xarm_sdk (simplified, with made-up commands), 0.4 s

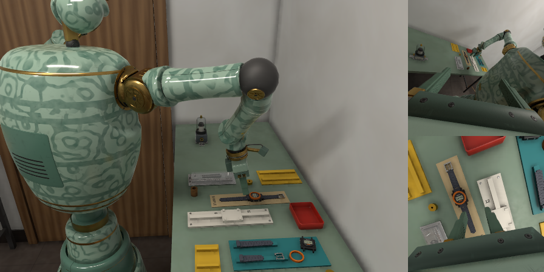R 238 -482 884, 9 -21 -97, -92 -40 0, 40. L 350 212 1220, -12 -95 -30, -92 -1 39, 110. Base. Camera -622 -736 1499, 82 38 -43, 43 -90 0
right.set_servo_cartesian([237.9, -482.0, 884.1, 180.0, -13.2, -66.4])
right.set_gripper_position(311)
left.set_servo_cartesian([349.7, 211.7, 1220.2, 128.0, -60.6, -41.5])
left.set_gripper_position(850)
base.move(0.0, 0.0, 0.0)

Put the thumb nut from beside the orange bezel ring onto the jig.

right.set_servo_cartesian([185.3, -566.2, 883.8, 180.1, -19.9, -69.0])
left.set_servo_cartesian([349.8, 211.7, 1220.2, 128.1, -60.6, -41.6])
